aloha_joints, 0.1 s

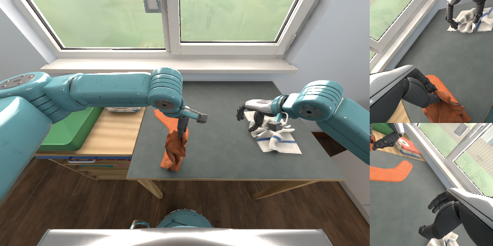R joints 46 59 -34 129 55 -78 31, 470 -239 913, 0 0 -100, 93 38 0, 46, tips 15 16 125, 21 77 125, 4 78 125. L joints 94 20 -85 115 65 -90 78, 423 12 919, -26 7 -96, -93 26 27, 0, tips 15 -35 125, 22 -50 125, 3 -49 125. Torso joints 245. Base. Head 0 52. Camera 169 0 1293, 62 0 -78, 0 -100 0
[1.647, 0.354, -1.491, 2.015, 1.140, -1.579, 1.366, 0.00, 0.015, -0.035, 0.125, 0.022, -0.050, 0.125, 0.003, -0.049, 0.125, 0.805, 1.032, -0.586, 2.258, 0.958, -1.364, 0.540, 0.48, 0.015, 0.016, 0.125, 0.021, 0.077, 0.125, 0.004, 0.078, 0.125, 0.245, 0.000, 0.000, 0.000, 0.000, 0.900]

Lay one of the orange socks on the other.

[1.625, 0.352, -1.536, 1.916, 1.087, -1.511, 1.337, 0.00, 0.022, -0.082, 0.098, 0.017, -0.019, 0.108, 0.005, -0.035, 0.116, 0.809, 1.032, -0.585, 2.260, 0.962, -1.367, 0.541, 0.48, 0.015, 0.016, 0.124, 0.021, 0.078, 0.126, 0.004, 0.078, 0.125, 0.244, 0.000, 0.000, 0.000, 0.003, 0.901]
